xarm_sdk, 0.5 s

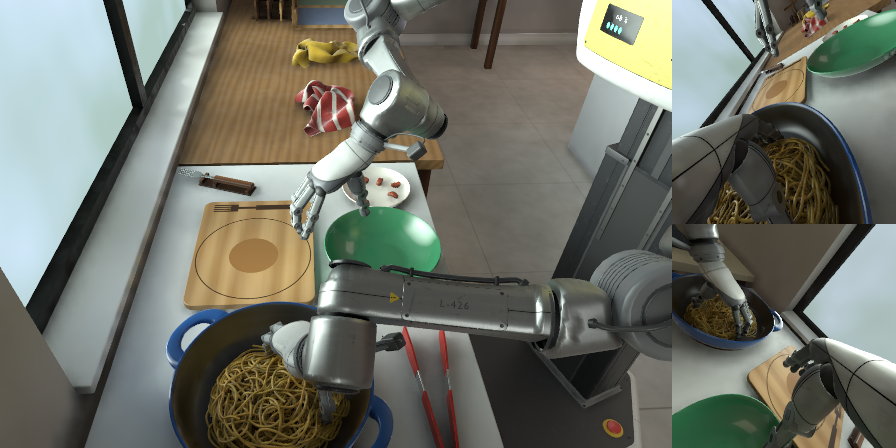R 544 -140 138, 0 0 -100, 100 0 0, 104, tips 9 -10 133, 25 112 135, 7 113 135, -11 113 131. L 680 67 32, 0 0 -100, -17 99 0, 104, tips 8 21 127, 25 -116 133, 7 -119 132, -11 -118 129. Base. Camera 816 467 705, -31 -69 -65, -92 40 2
right.set_servo_cartesian([543.9, -140.4, 137.9, -179.9, 0.0, 90.0])
right.set_gripper_position(850)
right.move_thumb(8.8, -10.0, 133.1)
right.move_index(24.9, 112.2, 134.9)
right.move_middle(6.5, 112.7, 135.3)
right.move_ring(-11.4, 113.1, 131.4)
left.set_servo_cartesian([679.8, 67.0, 32.3, -179.8, 0.2, -170.5])
left.set_gripper_position(850)
left.move_thumb(7.6, 20.8, 127.1)
left.move_index(24.7, -116.0, 133.1)
left.move_middle(6.6, -118.8, 131.9)
left.move_ring(-11.2, -118.0, 128.9)
base.move(0.0, 0.0, 0.0)

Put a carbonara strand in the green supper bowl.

right.set_servo_cartesian([543.9, -140.3, 138.0, -179.9, 0.0, 90.0])
left.set_servo_cartesian([680.1, 67.5, 33.7, -180.0, 0.1, -170.4])
left.move_thumb(9.0, 10.8, 132.6)
left.move_index(24.6, -106.3, 135.4)
left.move_middle(6.6, -109.3, 135.5)
left.move_ring(-11.1, -109.3, 131.4)
base.move(0.0, 0.1, 0.0)
